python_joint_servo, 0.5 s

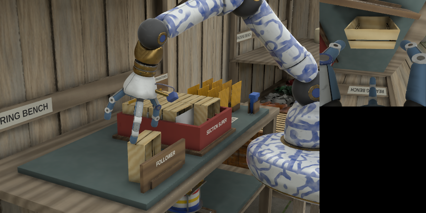R joints -29 34 39 82 -37 66 8, 424 420 1016, 27 2 -96, 36 93 12, 132, tips 0 -74 147, 64 37 147, -64 37 147. Torso joints 506. Base. Camera -204 1318 1373, 50 -82 -27, -86 -51 -1
arm.servo_j([-0.504, 0.595, 0.677, 1.432, -0.649, 1.148, 0.131])
arm.gripper.move(0.132)
arm.move_thumb(0.000, -0.074, 0.147)
arm.move_index(0.064, 0.037, 0.147)
arm.move_middle(-0.064, 0.037, 0.147)
torso.move(0.506)
base.move(0.000, 0.000, 0.000)

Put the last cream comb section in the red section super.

arm.servo_j([-0.496, 0.604, 0.666, 1.475, -0.658, 1.093, 0.148])
